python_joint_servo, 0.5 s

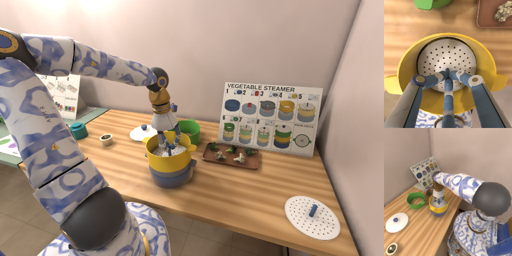R joints -78 35 -93 122 37 63 86, 409 13 135, 3 -5 -100, -50 -87 3, 6, tips 0 -10 146, 9 6 146, -10 8 147. Torso joints 437. Base. Camera -88 -261 540, 81 29 -51, 32 -95 -3
arm.servo_j([-1.354, 0.610, -1.620, 2.135, 0.654, 1.094, 1.504])
arm.gripper.move(0.006)
arm.move_thumb(0.000, -0.010, 0.146)
arm.move_index(0.009, 0.006, 0.146)
arm.move_middle(-0.010, 0.008, 0.147)
torso.move(0.437)
base.move(0.000, 0.000, 0.000)

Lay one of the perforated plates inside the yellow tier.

arm.servo_j([-1.349, 0.611, -1.612, 2.141, 0.660, 1.084, 1.501])
arm.gripper.move(0.013)
arm.move_thumb(0.000, -0.013, 0.146)
arm.move_index(0.012, 0.007, 0.146)
arm.move_middle(-0.012, 0.009, 0.147)
